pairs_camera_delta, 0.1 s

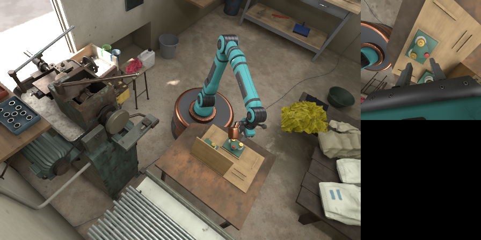R 381 98 1336, -13 56 82, 13 83 -54, 45. Base. Camera 2077, 13 -56 -82

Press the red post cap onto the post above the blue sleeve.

done
